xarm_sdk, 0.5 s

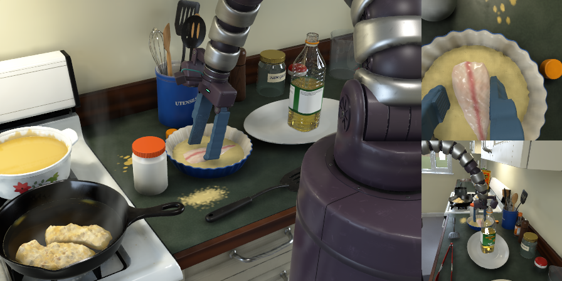R 634 -11 38, 11 23 -97, 99 0 11, 67. Camera -403 570 746, 74 -44 -51, -51 -86 1
arm.set_servo_cartesian([634.5, -11.4, 38.3, 173.2, -13.3, 91.4])
arm.set_gripper_position(493)

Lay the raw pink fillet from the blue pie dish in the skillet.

arm.set_servo_cartesian([635.4, -12.1, 26.1, 172.5, -13.9, 91.4])
